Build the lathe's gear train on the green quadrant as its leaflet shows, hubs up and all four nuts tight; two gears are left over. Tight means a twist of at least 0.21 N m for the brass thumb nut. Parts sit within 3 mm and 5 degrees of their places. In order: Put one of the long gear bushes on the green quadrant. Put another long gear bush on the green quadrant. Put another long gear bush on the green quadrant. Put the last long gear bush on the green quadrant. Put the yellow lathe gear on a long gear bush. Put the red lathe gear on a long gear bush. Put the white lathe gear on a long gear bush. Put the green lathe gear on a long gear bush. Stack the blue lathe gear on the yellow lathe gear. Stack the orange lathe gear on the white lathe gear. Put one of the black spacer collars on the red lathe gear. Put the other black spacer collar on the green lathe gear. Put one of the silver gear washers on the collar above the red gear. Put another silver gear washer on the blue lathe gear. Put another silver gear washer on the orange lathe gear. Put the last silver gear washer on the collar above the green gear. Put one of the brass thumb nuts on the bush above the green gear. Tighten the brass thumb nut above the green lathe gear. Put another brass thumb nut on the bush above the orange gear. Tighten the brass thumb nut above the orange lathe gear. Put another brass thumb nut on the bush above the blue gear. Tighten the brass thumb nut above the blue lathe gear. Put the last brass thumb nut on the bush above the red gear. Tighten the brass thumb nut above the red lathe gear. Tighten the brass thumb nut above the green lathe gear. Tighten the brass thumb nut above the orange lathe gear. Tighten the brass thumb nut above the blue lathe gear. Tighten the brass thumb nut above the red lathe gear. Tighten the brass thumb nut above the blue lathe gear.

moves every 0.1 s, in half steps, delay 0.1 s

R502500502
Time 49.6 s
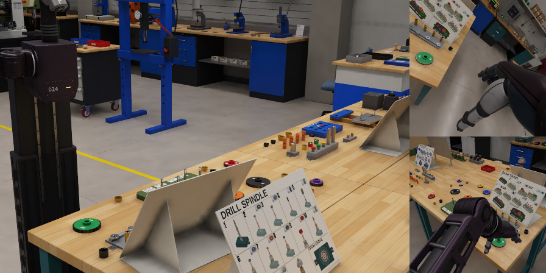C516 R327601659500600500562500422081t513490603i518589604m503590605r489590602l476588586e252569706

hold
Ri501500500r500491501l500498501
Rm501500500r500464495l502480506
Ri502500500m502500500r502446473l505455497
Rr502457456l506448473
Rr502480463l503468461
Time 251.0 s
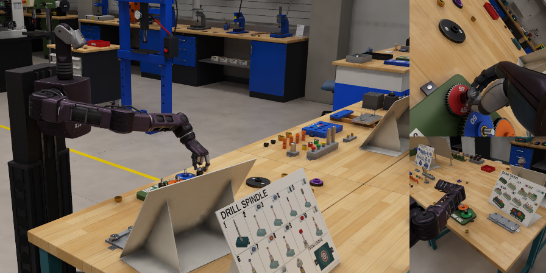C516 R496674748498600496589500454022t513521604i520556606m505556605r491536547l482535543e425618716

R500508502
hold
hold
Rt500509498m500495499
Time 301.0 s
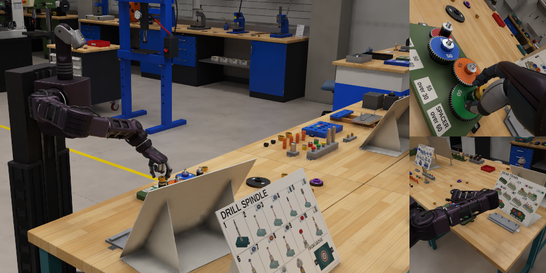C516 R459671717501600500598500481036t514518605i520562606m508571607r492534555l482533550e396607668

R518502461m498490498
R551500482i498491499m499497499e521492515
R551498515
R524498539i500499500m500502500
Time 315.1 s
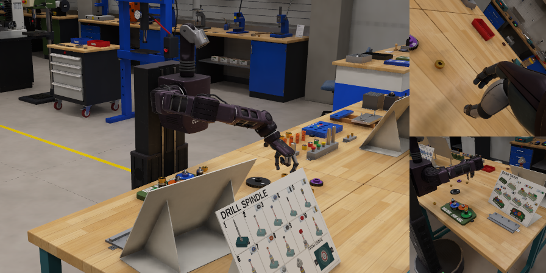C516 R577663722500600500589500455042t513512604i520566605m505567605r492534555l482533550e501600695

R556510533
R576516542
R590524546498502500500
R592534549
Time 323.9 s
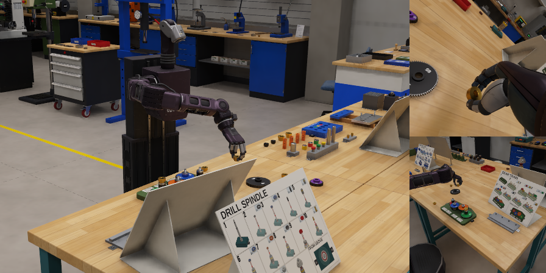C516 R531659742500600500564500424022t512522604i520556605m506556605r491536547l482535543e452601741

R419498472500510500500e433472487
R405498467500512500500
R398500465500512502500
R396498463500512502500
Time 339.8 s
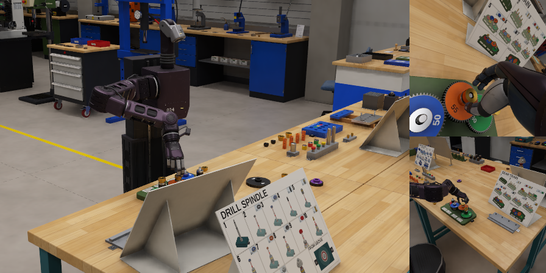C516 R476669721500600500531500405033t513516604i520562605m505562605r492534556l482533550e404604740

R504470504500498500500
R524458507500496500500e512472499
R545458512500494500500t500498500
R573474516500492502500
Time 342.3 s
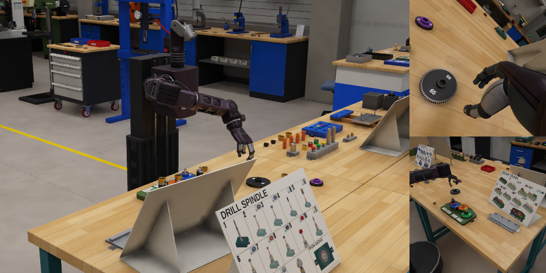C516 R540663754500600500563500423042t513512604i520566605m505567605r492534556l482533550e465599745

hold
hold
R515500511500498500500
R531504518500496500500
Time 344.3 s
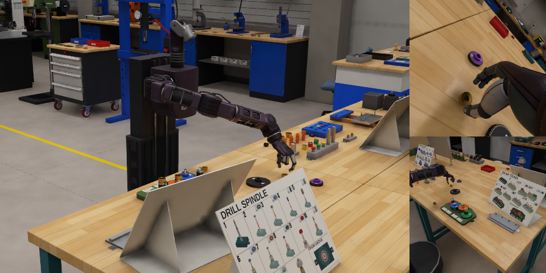C516 R585681776500600500577500436042t513512604i520566605m505567605r492534556l482533550e505615771

R498516500t500504500i500497500m500496500
R498530498t500505500m500498500
R498536500t500503500m500497500
R500528500t500504500i500498500
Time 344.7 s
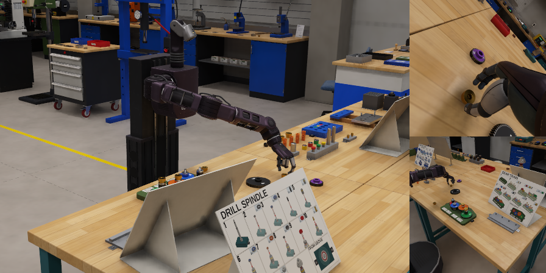C516 R585686775500600500577500436036t513516604i520564605m505564605r492534556l482533550e505618772

R500520502t500499500i500499500
R500512502t500499500
R500506502t500499500
hold
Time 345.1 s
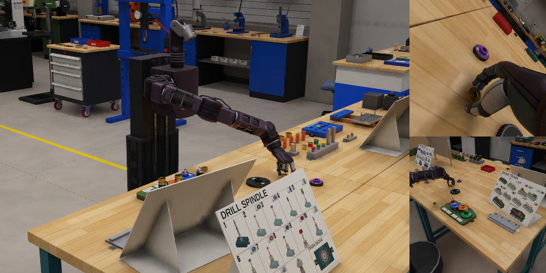C516 R585689775500600500577500436035t513515605i520563605m505563605r492534556l482533550e506620773

hold
Rt500505500i500495500m500496500
hold
R498500502t500505500i500494500m500496500
Rt500505500i500494500m500496500
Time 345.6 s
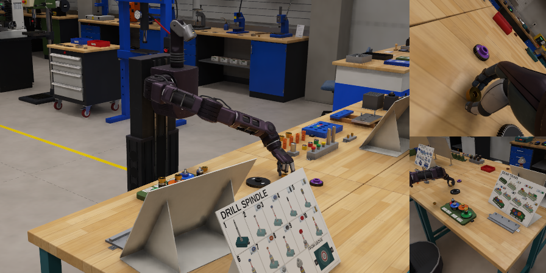C516 R585689775500600500577500436029t513519605i520559606m505561605r492534556l482533550e506620773

Ri500494500m500496500
Rt500499500i500499500m500496501
Rm500496500
Rt500504499i499496499m500500499
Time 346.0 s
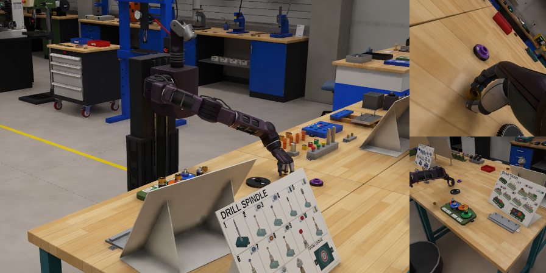C516 R585689775500600500577500436024t513520605i520556606m505557605r492534556l482533550e506620773

Rt501510498i499493499m500499499r500500499l501500499
Rt501512498m500498499r500500497l501500498
Ri499494498
Ri499493498m500497499l500500498
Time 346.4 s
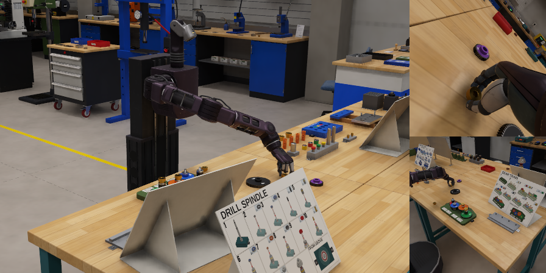C516 R585689775500600500577500436022t512521605i520555606m505556605r492534553l482533548e506621773

Rr500500498l500500498
Rr500500498
Rt501511497r500500498l501501498
Rr500500498
R500494504r500500498l500500498
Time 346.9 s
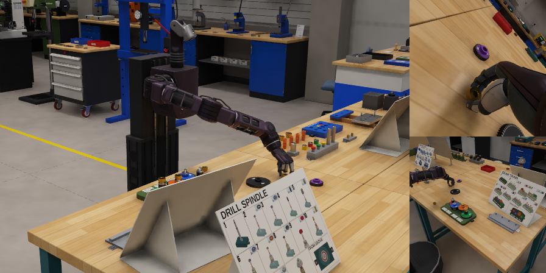C516 R585689775500600500577500436022t512521605i520555606m505556605r492534551l483534545e506621773

R500486504r500500498l500500498
R500474502
R498464500
R494448496500498500500r500501499l500501499
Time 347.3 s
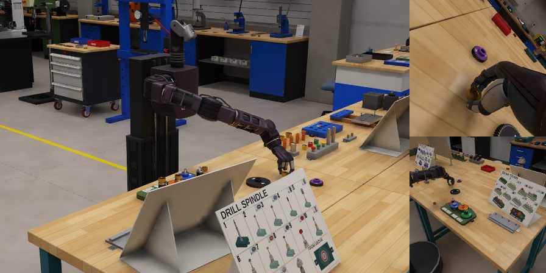C516 R585686775500600500577500436022t512521604i520556606m505556605r492534549l482534543e505619772

R487432489
R473424473t502509498
R454426456502498500500t502511498i499492498m500496499r499501499
R439440441t502512497
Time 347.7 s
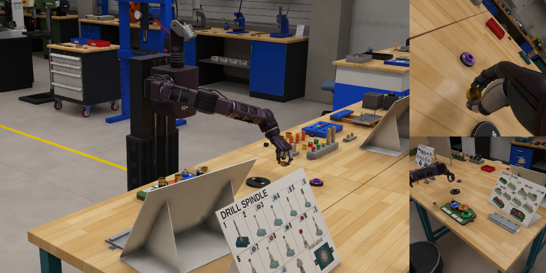C516 R581673771500600500577500437022t512521604i520556606m505556605r492534548l482535543e502611767

R429458430t501513497i499491498
R426472424500498502500m500495498r500501499
R424478424
R425480426500498500500t502513497
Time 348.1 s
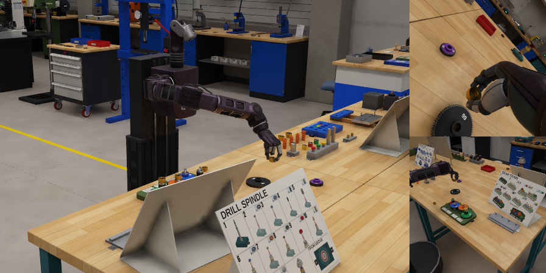C516 R567664757500600500578500438021t512521604i521555606m505556605r491535547l482535543e487604754

R424480424
R429480428500498500500e423484470
R435482435
R448484449
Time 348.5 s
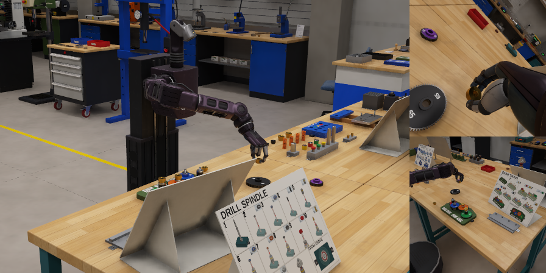C516 R552661741501600500579500439021t512521605i521555606m505556605r491536547l482535542e469601746

R462490464
R477492479t502510498i498493498m500498499
hold
hold
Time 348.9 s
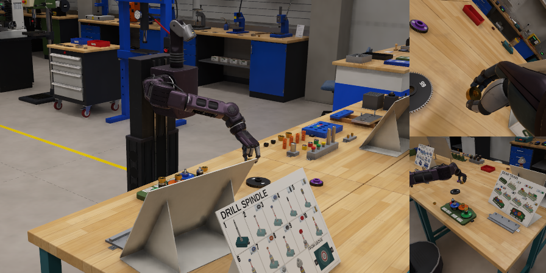C516 R545659734500600500579500439022t513521605i520555606m505556605r491536547l482535542e460600744

Rt502510498
hold
B499501499
B493505491
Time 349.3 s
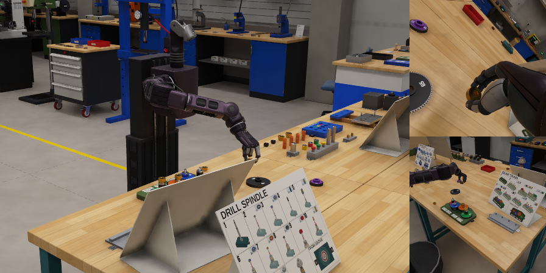C516 R545659734500600500579500439022t513521605i520555606m505556605r491536547l482535542e460600744

Rt501511498m500497499 B482514477
B470524462
Rt501511497 B461531451
Rt502512497 B456535444
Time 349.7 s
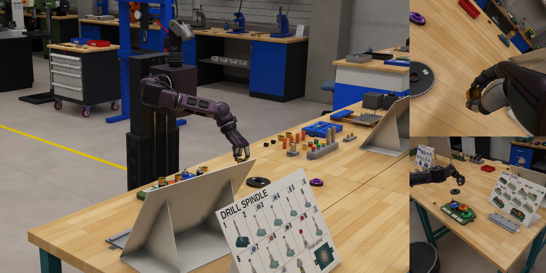C516 R529659740500600500573500431022t513521605i520555606m505556605r491536547l482535542e445600758

R500500502 B455536443
B460532450
B470524461
B481515476
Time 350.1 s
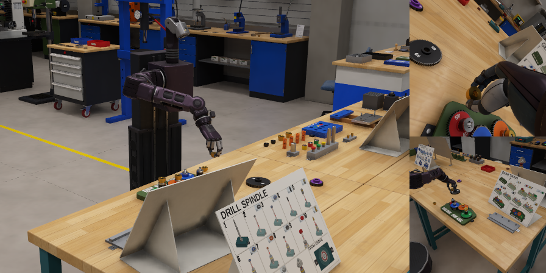C516 R508658752500600500563500422022t513521605i520556606m505556605r491536547l482535542e430600777

hold
hold
hold
hold
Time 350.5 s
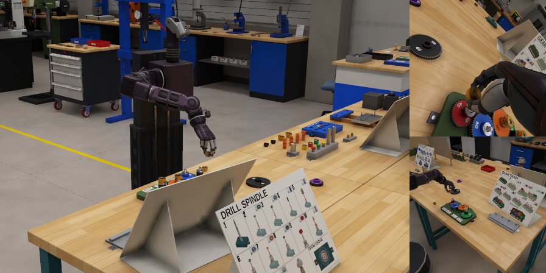C516 R504659753500600500561500421022t513521605i520556606m505556605r491536547l482535542e424600784

hold
R484496499
R465498484t501511497i499492497
R441500469
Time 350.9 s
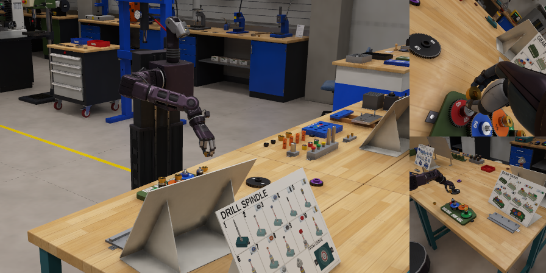C516 R502659752500600500561500421022t513521605i520556606m505556605r491536547l482535542e424600784

R426500462500498500500
R420506460
R426514462
R449526476t501512497
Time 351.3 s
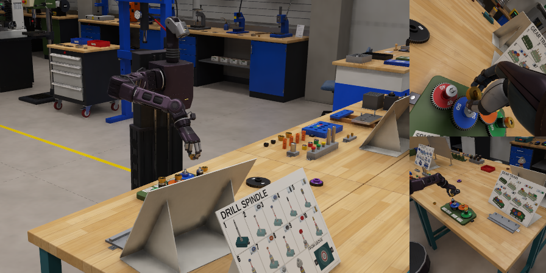C516 R486661743500600500562500421022t513521604i521555605m505556605r491536547l482535542e410602786

R475528489i498492498m500496499
R492518498
R498506500498500502500
R500500502t501510498i499492498m499497499
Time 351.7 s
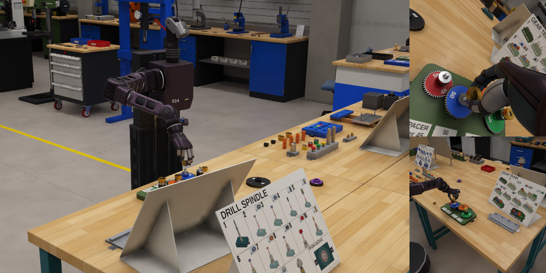C516 R482665741500600500562500421022t513521604i520556606m505556605r491536547l482535542e408604787

Rt501509498i499493498
hold
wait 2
R502496504
hold
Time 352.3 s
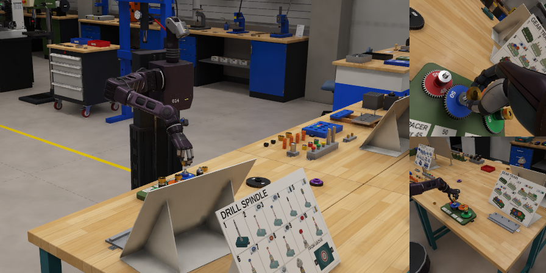C516 R482665741500600500562500421022t512521604i520555606m505556605r491536547l482535542e408604787

hold
R502498502
hold
hold
R500500502
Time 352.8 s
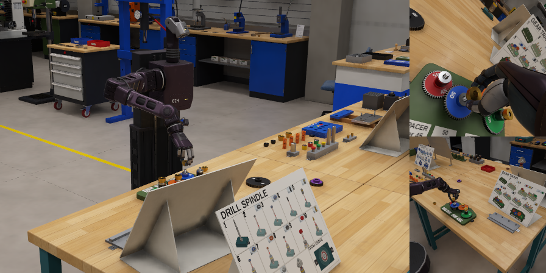C516 R482665741500600500562500421022t512521604i520555606m505556605r491536547l482535542e408604787

R500504502
R500506500
R500506500
R500506500
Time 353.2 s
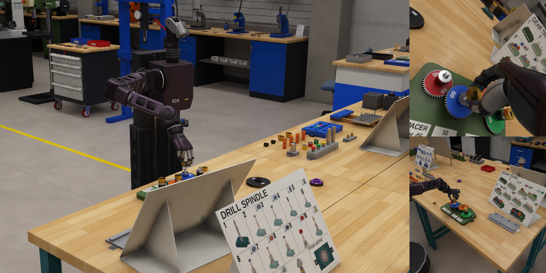C516 R482666741500600500562500421022t512521604i520555606m505556605r491536547l482535542e408604787

R500506500
R500508502
R500510502
R500510502
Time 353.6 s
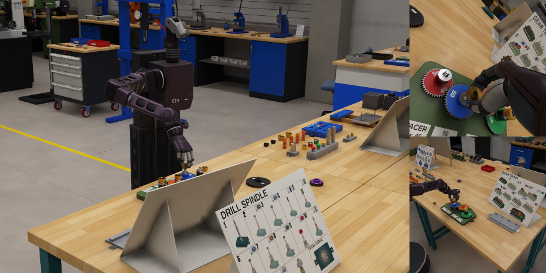C516 R482668740500600500562500421022t512521604i520555606m505556605r491536547l482535542e409605786

R502510502
R502510502
R502510502
R500508504
